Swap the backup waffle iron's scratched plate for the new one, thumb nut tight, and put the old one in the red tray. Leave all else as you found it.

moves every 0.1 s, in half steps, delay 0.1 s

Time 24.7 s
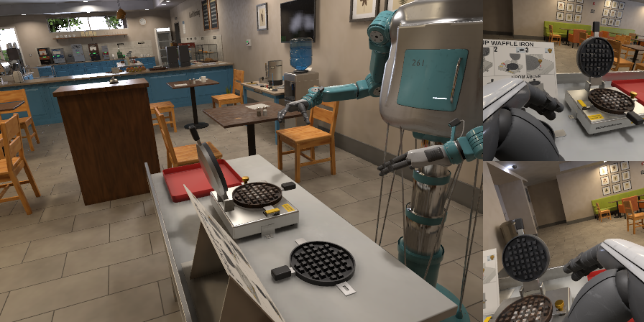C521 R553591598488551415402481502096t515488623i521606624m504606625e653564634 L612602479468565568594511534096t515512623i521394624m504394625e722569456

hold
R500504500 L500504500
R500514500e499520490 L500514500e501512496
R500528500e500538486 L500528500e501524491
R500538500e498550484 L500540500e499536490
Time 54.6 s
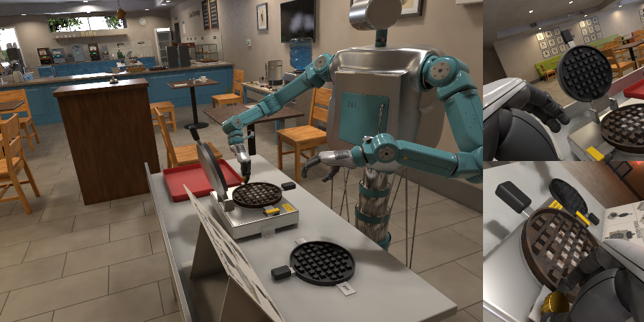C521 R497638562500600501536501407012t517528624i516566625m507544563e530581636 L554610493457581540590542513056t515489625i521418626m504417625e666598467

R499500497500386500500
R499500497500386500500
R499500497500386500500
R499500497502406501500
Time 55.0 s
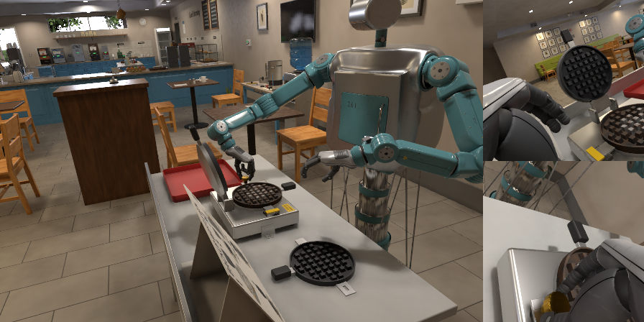C521 R497638562500600499593500464012t517528624i516566625m507545563e524577612 L554610493457581540590541513056t515489625i521418626m504417625e666598467

R499500497503450499500
hold
hold
hold
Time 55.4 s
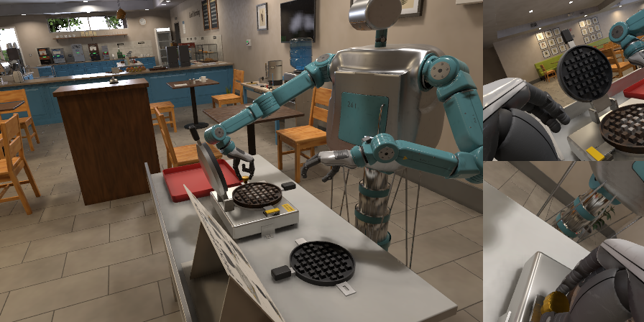C521 R497638562501600500600499505012t517528624i516567625m507545563e523573599 L554610493457581540590541513056t515489625i521418626m504417625e666598467

R499500497500506500500t499509498i501492498
R499498497500518500500t500501500i500499500
R499500497500550500500t500499500i500501500
R501500498499584502500t500498500i500501500e501526589
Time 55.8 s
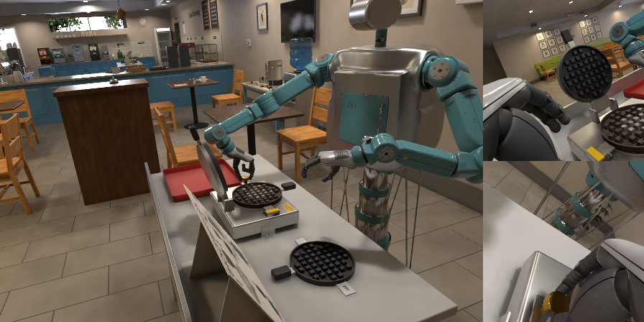C521 R497638562500600500600500499013t517528625i516567625m507545563e523573601 L554610493457581540590541513056t515489625i521418626m504417625e666598467

R500500500500600500500t500498500i500502500
R501500503498602499500t500498500i500502500
R499500502498602499500
R501500503500602500500i500500499e530510606
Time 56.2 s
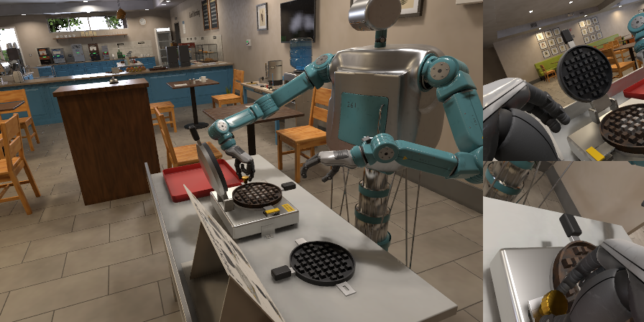C521 R496638561500600500578501437017t516525625i516570626m507545563e525579621 L554610493457581540590541513056t515489625i521418626m504417625e666598467

R500500500500602500500t500499500i500499500m500500501
R500500500497602501500m500499505
R502500501497602501500t499499500i499500501m500500506e537506570
R503500499497600501500i499501500m500500506e549532545
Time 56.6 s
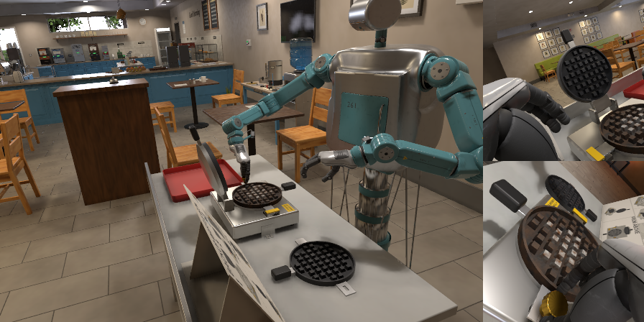C521 R496638561500600501514501401018t516524625i516570625m507544564e532580641 L554610493457581540590542513056t515489625i521418626m504417625e666598467

R501500498499600502500m500500506e552548520
R500500500499600502500m500500502
R498500499499600502500m500500502
R498500499500600500500m500500502
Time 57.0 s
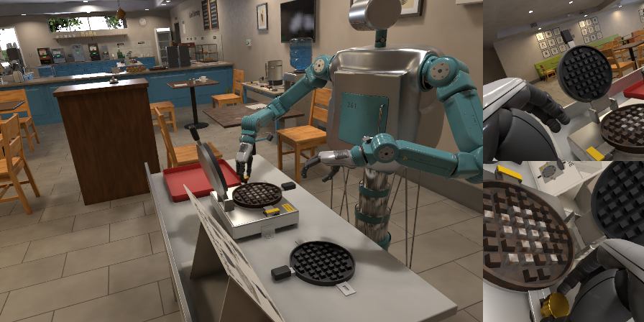C521 R497638561500600500444500417019t516523625i515571625m507544572e541588646 L554610493457581540590541513056t515489625i521418626m504417625e666598467

R497500501502602501500
R499500502502604501500
R500502500502604501500
R500502500502602501500
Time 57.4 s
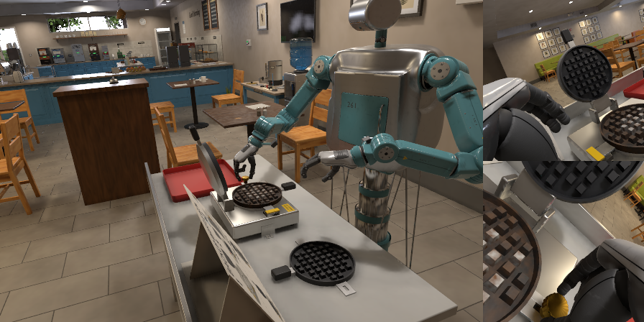C521 R496637561501600499403500477019t515523625i515571625m507544573e550601634 L554610493457581540590541513056t515489625i521418626m504417625e666598467

R501500498504602501500
R503500499503598499500m500500501
R504500498503564499500
R504500498503526499500
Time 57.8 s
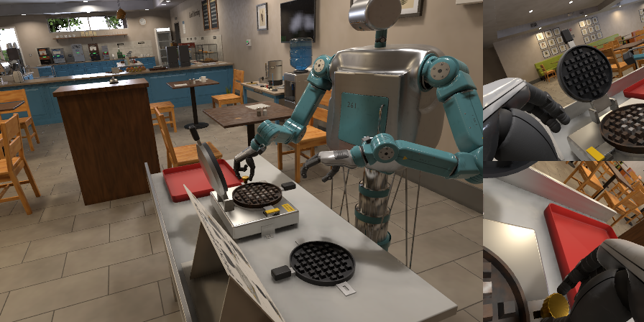C521 R496638561500600499413500549019t515523625i515571625m507544574e554607611 L554610493457581540590541513056t515489625i521418626m504417625e666598467

hold
hold
R498502499503496499500t500503500i500498500
Rt500506500i500495500
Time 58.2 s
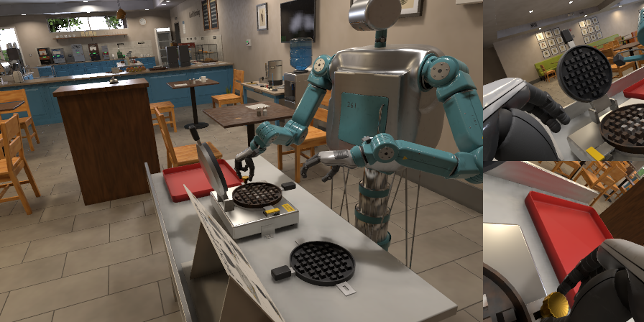C521 R497638561500600500419500559019t515523625i515571625m507544574e555607607 L554610493457581540590541513056t515489625i521418626m504417625e666598467

R500500500500496500500i500495500
R500500500500494500500t500501500i500495500
R500500500500492500500t500503499i500498499
R500500500500484500500t500509498i501493498m500500499
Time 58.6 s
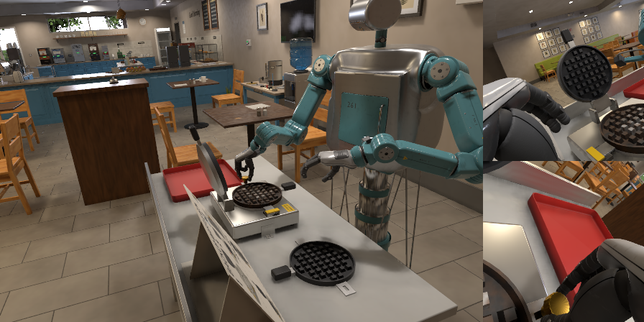C521 R497638561500600500417500556014t515526625i515567626m507544574e554607608 L554610493457581540590541513056t515489625i521418626m504417625e666598467

R500500500500448500500t501515496i502488496m500500497e495498559
R499500502500410500500t501518495i503484496
R499500502498392499500i502485496m500500497
R499500502498388499500m500500497e473460617
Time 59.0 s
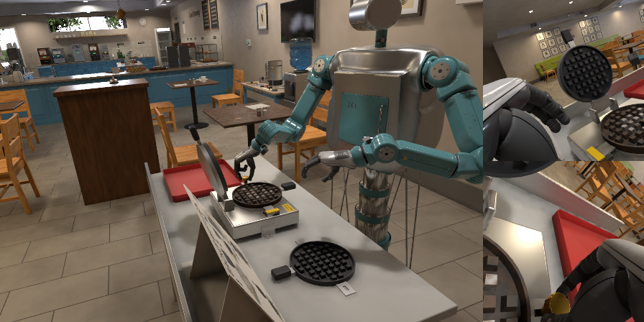C521 R497638561500600501403500522012t516527625i516566625m507544572e553606619 L554610493457581540590542513056t515489625i521418626m504417625e666598467

R500500500500386500500m500500497
R499500502500386500500m500500497
R499500502498388499500m500500497
R499500502499392497500
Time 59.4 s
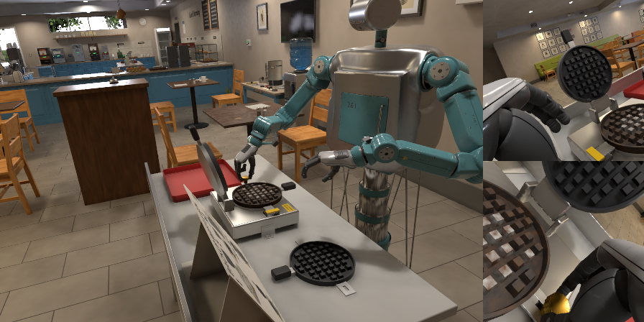C521 R497638561499600501418500443012t517527625i515566625m507544569e546596641 L554610493457581540590542513056t515489625i521418626m504417625e666598467

R498500499498398499500t499516495m500500497e441422521
R497500501498406499500e442430500
R496500502498408499500m500500497
R494500501499404497500
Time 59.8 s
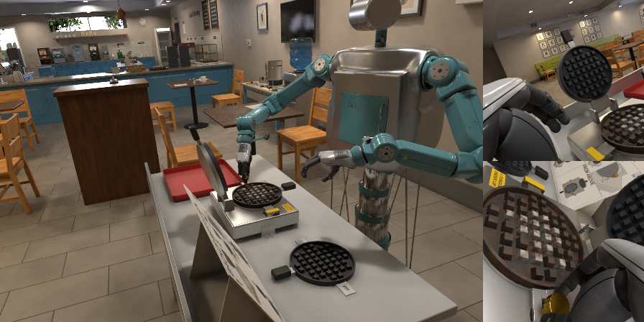C521 R497638561499600501479501402012t516527624i515566625m507544565e535580647 L554610493457581540590542513056t515489625i521418626m504417625e666598467

R496500499498396499500
R496498499498390499500m500501499
R497496498500388500500
R497496498500386500500
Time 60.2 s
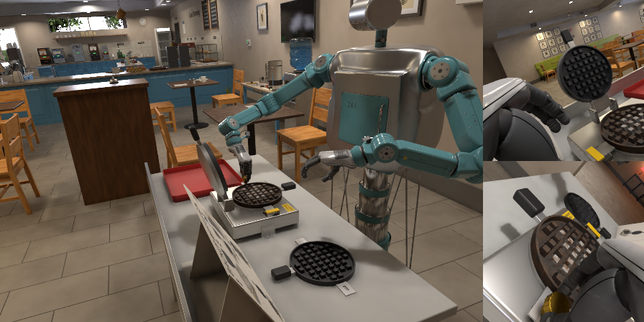C521 R497638562500600500551500414012t517528624i515566625m507544563e528580632 L554610493457581540590542513056t515489625i521418626m504417625e666598467

R497494498500386500500
R498494496502386501500
R498492496502400501500
R498492496503442499500
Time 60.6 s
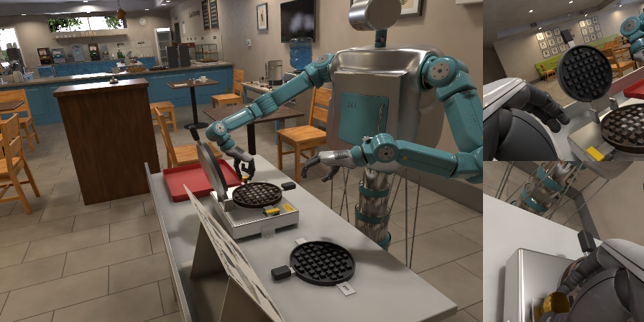C521 R497638562500600499598500480012t517528624i515566625m507545563e523575608 L554610493457581540590541513056t515489625i521418626m504417625e666598467

R499492497503480499500t498515496i503484495
hold
hold
R499498497499506502500t499510497i502490497
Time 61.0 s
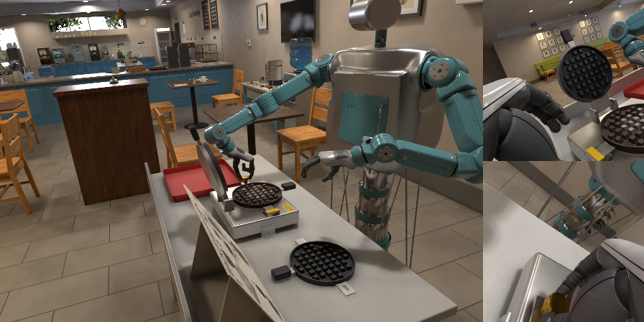C521 R497637562501600500600499505013t516528624i515566625m507545563e523573600 L554610493457581540590541513056t515489625i521418626m504417625e666598467

R499500497499518502500t500502499i500498499
R499500497500550500500t500499500i499501500
R499500497500584500500t501499500i499501500e502518580
R500502500500600500500t501498500i500502500
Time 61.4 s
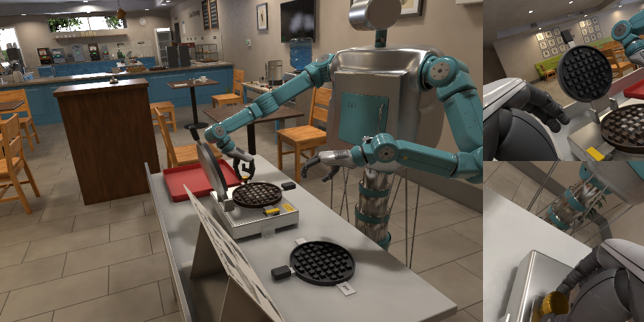C521 R497637561500600500599500488015t516526624i516568625m507545563e523574605 L554610493457581540590542513056t515489625i521418626m504417625e666598467

R501502503500602500500t501498500i500502500
R501500503498602499500t500498500i500502500
R500500500497602501500
R502502501497602501500t500499500m500499502
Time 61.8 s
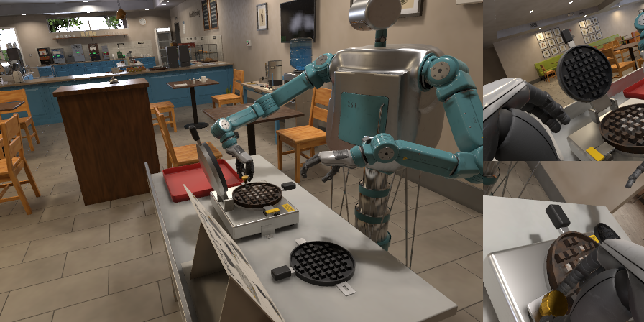C521 R496637561500600501565501424018t516524624i515570625m507545563e526579627 L554610493457581540590541513056t515489625i521418626m504417625e666598467

R501502503498602499500t499499500m500499506e529492586
R502500501498600499500m500498507e528496569
R504500498497598501500m499499507e545530544
R504502498499598502500m499500505e561562516
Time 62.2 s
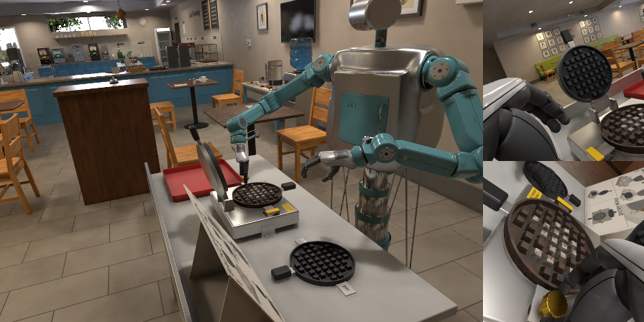C521 R496638561500600501496501400018t516523624i515570625m507543568e533579644 L554610493457581540590541513056t515489625i521418626m504417625e666598467

R499502502500600500500m499501504
R498502503500602500500m500500502e553568475
R497500501501604503500m500500502
R500502500502604501500
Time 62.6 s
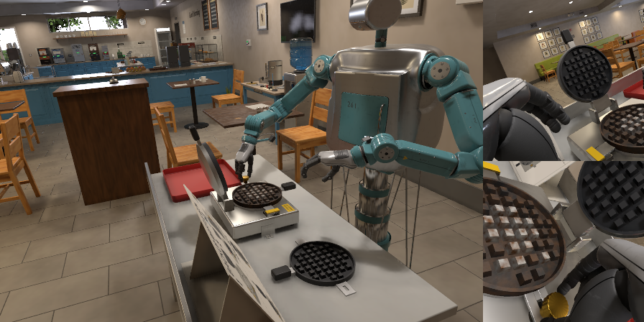C521 R497637561501600500431500428019t515523624i515571625m506543573e544592645 L554610493457581540590541513056t515489625i521418626m504417625e666598467

R500500500502604501500
R500502500502602501500
R501502498503602499500
R503502499503602499500m500501500e512518388
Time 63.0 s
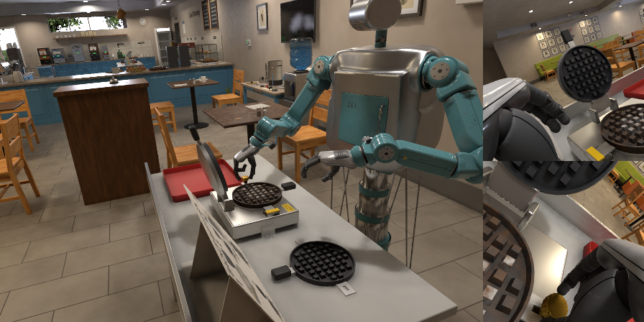C521 R496637561500600499400500496019t515523624i515571625m506543574e553605628 L554610493457581540590541513056t515489625i521418626m504417625e666598467

R503500499503598499500
R504500498503564499500
R504502498503526499500
hold
